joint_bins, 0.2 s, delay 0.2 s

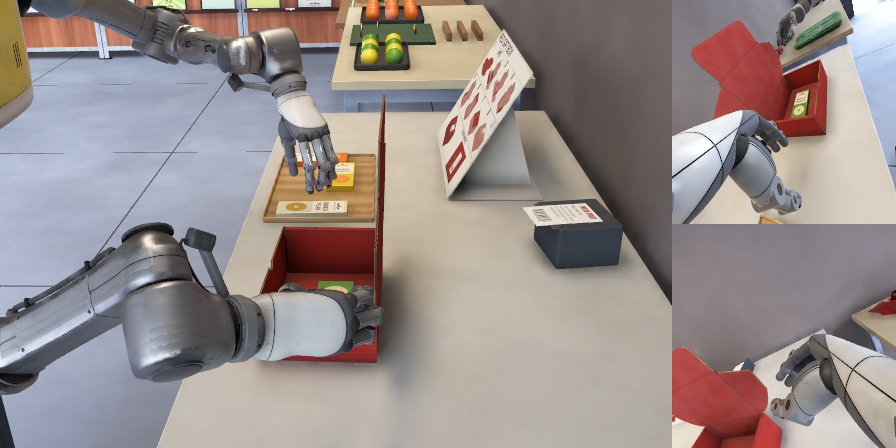R joints 7 12 18 113 63 -69 34, 607 -266 181, 19 91 -37, 98 -21 -1, 26, tips 15 30 134, 25 71 135, 6 72 135, -11 73 131. L joints 20 61 -36 127 61 -58 -1, 518 241 128, 0 1 -100, -56 83 0, 68, tips 12 -9 134, 25 -93 135, 6 -94 135, -11 -94 132. Torso joints 809. Base. Camera 653 -1010 627, -6 90 -43, 100 5 -3

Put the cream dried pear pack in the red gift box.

128 128 128 128 128 128 128 64 128 128 128 128 128 128 128 128 128 128 128 128 133 136 130 113 168 123 74 169 128 128 128 128 128 128 128 128 128 128 128 128 128 128 128 128
